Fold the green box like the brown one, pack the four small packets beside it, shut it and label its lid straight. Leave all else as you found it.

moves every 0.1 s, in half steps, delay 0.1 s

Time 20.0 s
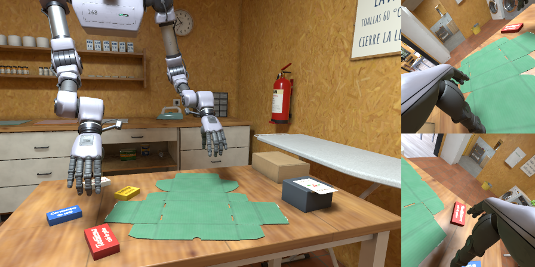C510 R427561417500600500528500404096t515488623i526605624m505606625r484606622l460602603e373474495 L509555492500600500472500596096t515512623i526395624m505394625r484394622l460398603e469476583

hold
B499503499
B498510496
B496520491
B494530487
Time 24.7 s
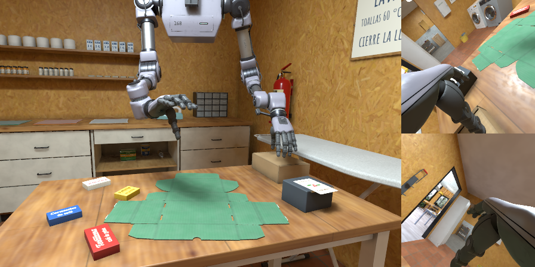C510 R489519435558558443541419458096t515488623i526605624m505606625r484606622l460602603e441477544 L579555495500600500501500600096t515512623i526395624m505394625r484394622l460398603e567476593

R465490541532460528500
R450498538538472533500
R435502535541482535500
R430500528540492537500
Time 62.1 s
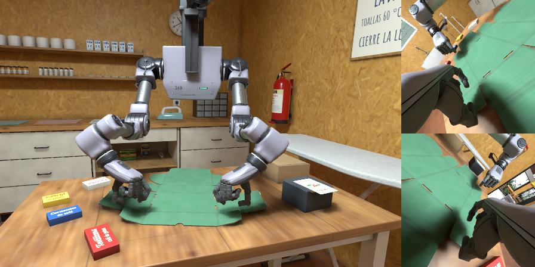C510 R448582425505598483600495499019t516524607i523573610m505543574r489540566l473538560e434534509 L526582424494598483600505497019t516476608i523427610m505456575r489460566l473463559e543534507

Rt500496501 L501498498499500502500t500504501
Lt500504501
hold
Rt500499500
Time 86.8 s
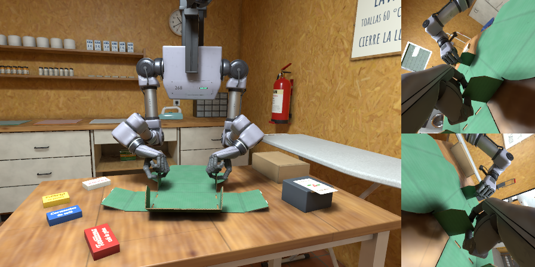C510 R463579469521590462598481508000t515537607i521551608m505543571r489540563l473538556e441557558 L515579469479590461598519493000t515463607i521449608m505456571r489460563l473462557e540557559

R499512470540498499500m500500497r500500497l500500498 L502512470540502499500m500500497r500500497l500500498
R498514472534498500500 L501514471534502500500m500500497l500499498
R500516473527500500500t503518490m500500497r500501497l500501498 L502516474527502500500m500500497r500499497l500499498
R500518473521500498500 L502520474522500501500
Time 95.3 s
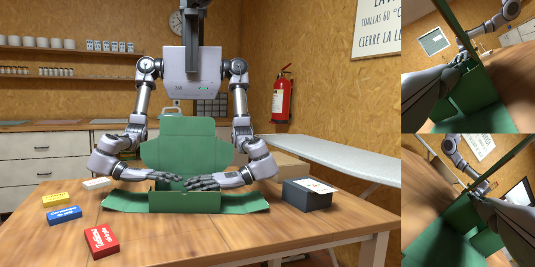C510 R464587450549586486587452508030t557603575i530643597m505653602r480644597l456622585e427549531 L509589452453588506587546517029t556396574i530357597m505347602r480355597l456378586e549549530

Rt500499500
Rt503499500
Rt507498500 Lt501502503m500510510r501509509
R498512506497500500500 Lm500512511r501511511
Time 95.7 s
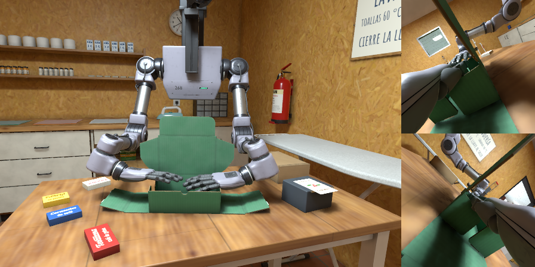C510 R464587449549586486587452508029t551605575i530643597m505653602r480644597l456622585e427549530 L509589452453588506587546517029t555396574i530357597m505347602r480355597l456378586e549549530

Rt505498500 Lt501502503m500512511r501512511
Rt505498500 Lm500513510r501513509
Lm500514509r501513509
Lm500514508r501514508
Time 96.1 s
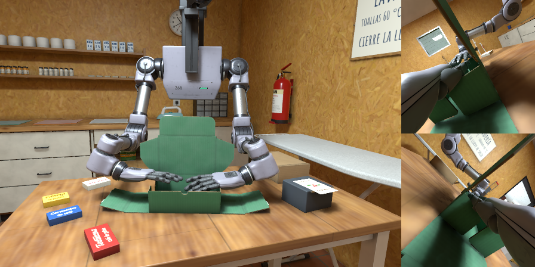C510 R464587449548586486587452508029t555604574i530643597m505653602r480644597l456622585e427549530 L509589452453588506587546517023t557398577i530357597m505364617r482372612l456378586e549549530

Rt505498500 Lm500515507r501514507
Lm500515506r501514506
Lm500515505r501515505
Rt505497501 Lm500516504r501515504
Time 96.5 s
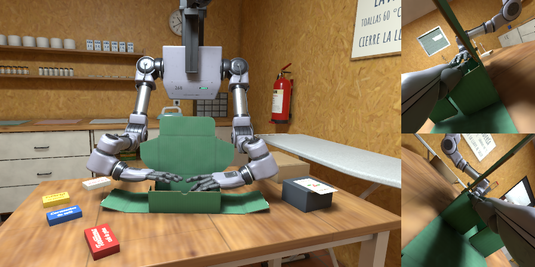C510 R464587449548586486587452508029t556604574i530643597m505653602r480644597l456622585e427548530 L509589452453588506587546518015t557398577i530357597m505381626r483388620l456378586e549549530

Rt504497501 Lm500516503r501515503
Lm500516502r501515502
Rt505498500 Lm500516501r501515501
Rt504498500 Lm500516500r501515500
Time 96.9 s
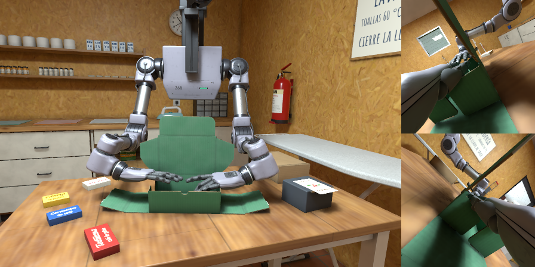C510 R464587449548586486588452507029t554604575i530643597m505653602r480644597l456622585e427548530 L509589452453588506587546518003t557399577i530357597m505404630r485409625l456378586e549549530

Rt505498500 L497518510m500515499r501515499
R497510508t504498500 L496520509m500515498r501513498
R493500510498500499500t506498500 L496520509510502503500m500513497r501509498
R489490512500500500500t506497500 Lm500510497r501506498
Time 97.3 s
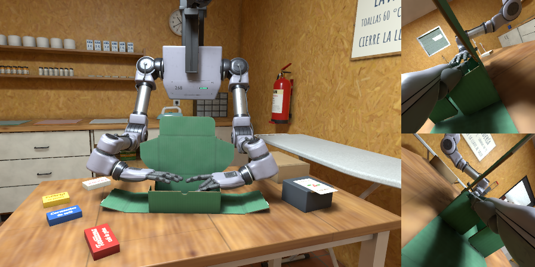C510 R464587449548586486588452507029t553604574i530643597m505653602r480644597l456622585e427548530 L509589452453588506587546517000t557399577i530357597m505421629r487426624l456378586e549549530

R484482508502500501500t507497500 Lm500507497
R478474504502502501500t503499500 L497518510508500503500r500502499
R456470503504504505500t499501500
R431468507506506509500
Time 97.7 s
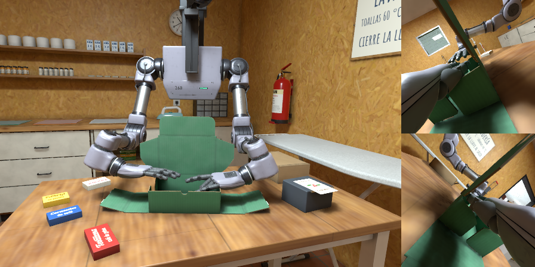C510 R461583450548587487588453506032t560601574i530643597m505653602r480644597l456622585e424549531 L509589452453588507588545518000t556398577i530357597m505432626r487432622l456378586e548549530

R415466505507508510500t496502500
R409466506508510513500
R406466506508510513500
R405466505508510513500
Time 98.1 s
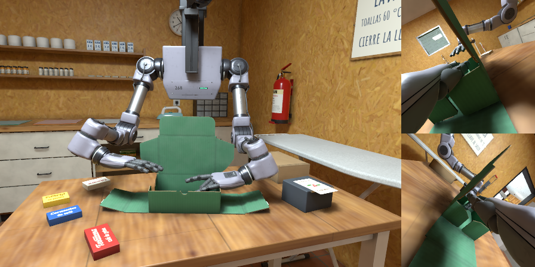C510 R444576451540591489592460498030t556603574i530643597m505653602r480644597l456622585e412547533 L509589452453588507587545518000t556398577i530357597m505433625r487432622l456378586e548549529

R405466505508510513500
R406470506507510515500
R408482505507510515500
R408498505507508517500
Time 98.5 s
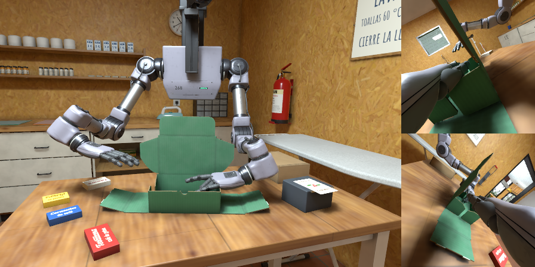C510 R423569452529595491595470489030t556604574i530643597m505653602r480644597l456622585e397541534 L509589452453588507587545518000t556398577i530357597m505433625r487432622l456378586e548549529

R410522504505504521500
R415540505504502522500
R415546505504500525500
R423542504504500522500
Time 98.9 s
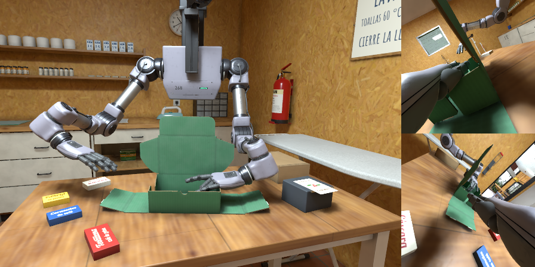C510 R401574453513599494598486484030t556604574i530643597m505653602r480644597l456622585e389536533 L509589452453588507587545518000t556398577i530357597m505433625r487432622l456378586e548549529

R456524503503500512500
hold
hold
R500502503
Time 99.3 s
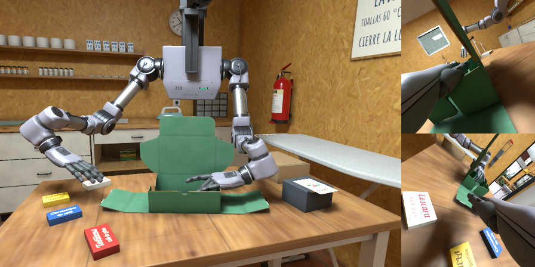C510 R393578453506600496599494484030t556604574i530643597m505653602r480644597l456622585e389535532 L509589452453588507587545518000t556398577i530357597m505433625r487432622l456378586e548549529

hold
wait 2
R499502504
hold
hold
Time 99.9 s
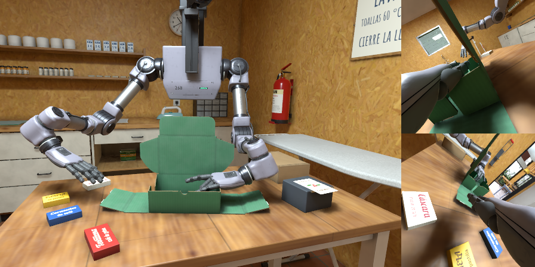C510 R393578453506600496599494484030t556604574i530643597m505653602r480644597l456622585e389535532 L509589452453588507587545518000t556398577i530357597m505433625r487432622l456378586e548549529

hold
R496542499499500502500
R495582496
R500584500
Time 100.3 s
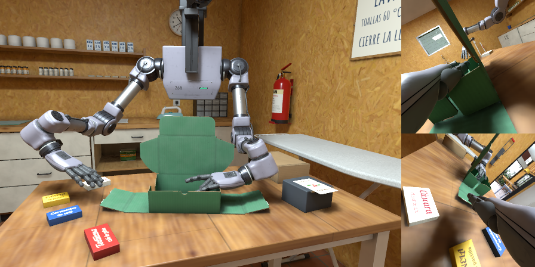C510 R392584453505600496599494484030t556604574i530643597m505653602r480644597l456622585e390536532 L509589452453588507587545518000t556398577i530357597m505433625r487432622l456378586e549549529

R500560500
R499530502
R506510502
R526504502498500499500
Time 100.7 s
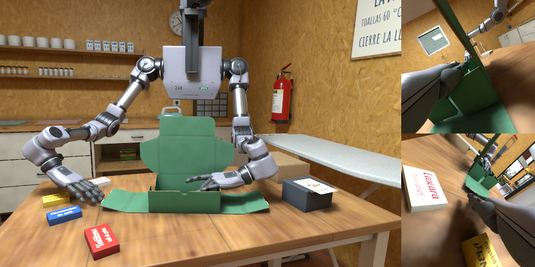C510 R393595452505600495599494485030t556604574i530643597m505653602r480644597l456622585e394537529 L509589452453588507587545518000t556398577i530357597m505433625r487432622l456378586e548549529

R543500502500500497500
R542480503499498494500
R532458503500498493500
R533454502499500492500
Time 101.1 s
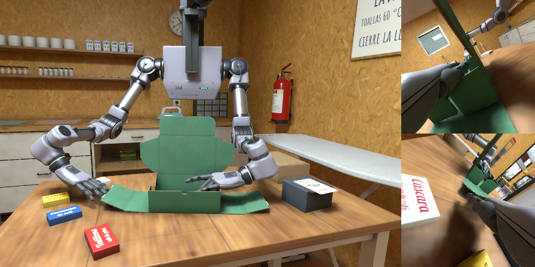C510 R401592452508600495599491485029t556604574i530643597m505653602r480644597l456622585e397539531 L509589452453588507588545518000t556398577i530357597m505433625r487432622l456378586e548549529

R543464502498500489500
R552470503498500489500
R556472501500500490500m500501499
R555476503499500492500
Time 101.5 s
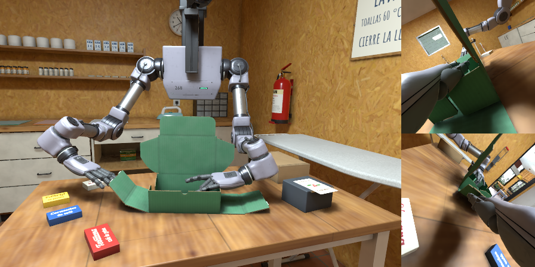C510 R411584452515599493598484485029t556604574i530643597m505652603r480644597l456622585e397541533 L509589452453588507587545518000t556398577i530357597m505433625r487432622l456378586e549549529

R555478503499500492500
R558480502500498493500m500503497
R558482502500498493500 L499518509
R560486502499500492500
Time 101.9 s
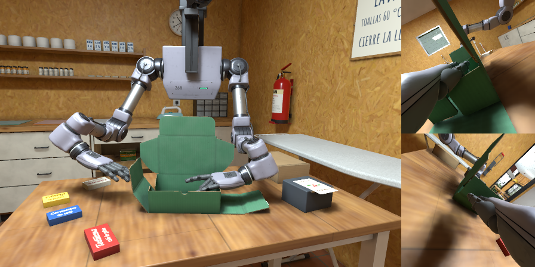C510 R423579452520598493597479486030t556604574i530643597m505653602r480644597l456622585e402544534 L509589452453588507587545518000t556398577i530357597m505433625r487432622l456378586e548549529

R562492503499500492500m500503497
R560500502499498494500m500503496 Lm500499501
R549502501499498494500m500505493 Lm500499502
R496500502498498499500m500506492 Lm500500503
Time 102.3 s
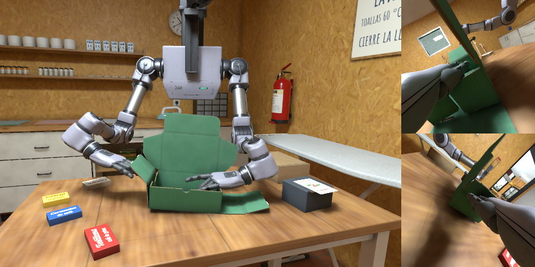C510 R435577452526596492595473486027t556604574i530642598m505650607r480644597l456622585e409547535 L508588452452587507587546518000t556398578i530357597m505433623r487433621l456378586e549549529

R445498505501498506500m500507491 Lm500501503
R410492504501500508500m500508490 Lt500500501r500499500
R399486503501500508500m500508489 Lm500500501
R400488505502500511500 Lm500498499
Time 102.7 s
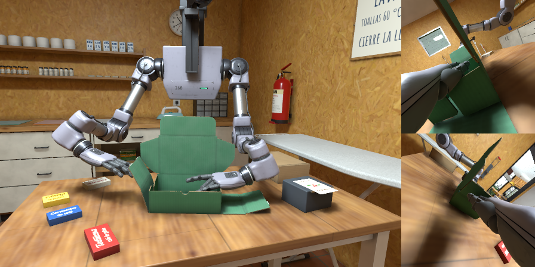C510 R423576452523597492596476485029t556604574i530643597m505653603r480644597l456622585e402544535 L509589452452587507587546518000t556398578i530357597m505435626r487432622l456378586e549549529

R412490503502500511500m500504493 Lm500496499
R442494502501500508500m500502496 Lm500496499r500501500
Rm500500499 Lm500499500
Rm500499500 Lm500501501
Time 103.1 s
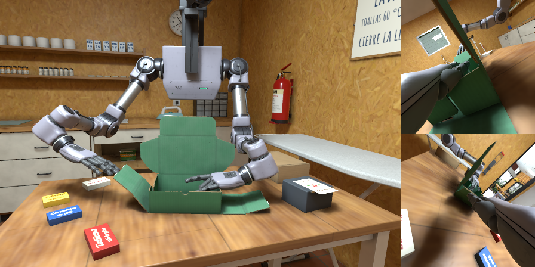C510 R407574452517598493597482486030t556604574i530643597m505654602r480644597l456622585e392538534 L509589452453588507587545518000t556398578i530357597m505431625r487432622l456378586e549549529

R500500503
hold
Rm500500499 Lm500501500
hold
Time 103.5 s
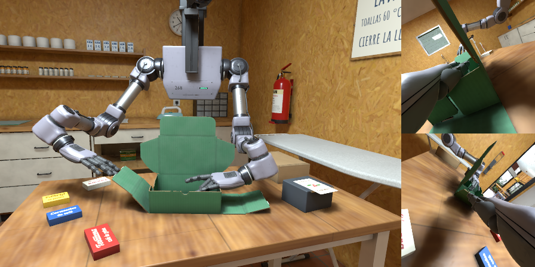C510 R407574452517598493597482486028t556604574i530643597m505651606r480644597l456622585e392538534 L509589452453588508588545518000t556398578i530357597m505432626r487433622l456378586e548549529

Rt503498501i500498502
Rt518481511i499490510m500499500r501493507l500498502
Rt521452530i497479519m500485510r505450524l504482513
Rt500424544i497471522m500470515r508408504l513440515
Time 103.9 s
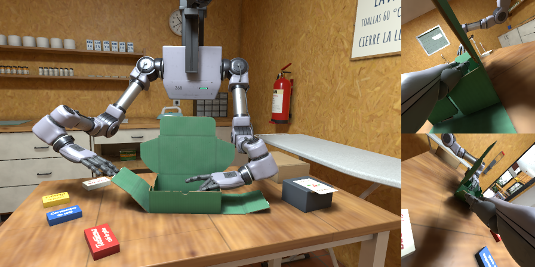C510 R408574452517598493597482485032t567595580i530637603m505646610r480639602l456621587e392538534 L509589452453588508588545518000t556398578i530357597m505432625r487433622l456378586e548549529

Rt457410540i497473517m500466513r507409464l516421484
Rt442429521r504447451l512439460
Rt459460505i499491504m500487502
Rt483481497m500494500
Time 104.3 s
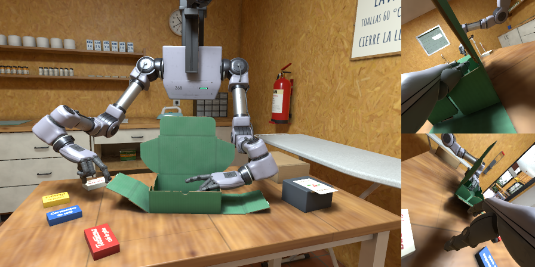C510 R408574452517598493597482486095t529499626i526608624m505611625r489540575l473538569e392538534 L509589452453588508588545518000t556398578i530357597m505432625r487433622l456378586e548549529

Rt491493498r500500494l500500495
R517504500501496498500t493504500i500497501m500496500r500501495
R549512494504490495500t495510501i499494501m500493500
R571516490503486492500t498511501i499491501m500490500
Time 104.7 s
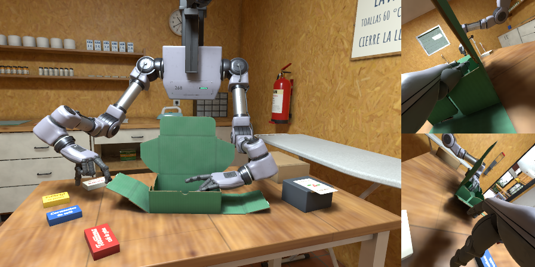C510 R410575452518598494597481487096t516492624i526604625m505605625r489540567l473537560e393539533 L509589452453588508588545518000t556398578i530357597m505433625r487433622l456378586e548549529

R577516489503484492500t500510500i499490500m500489500
R572514493503488492500t500510500i499490500m500493500
R565506495502492494500t500511500i499490500m500494500
R552498500500496493500t500506500i499490500m500495500
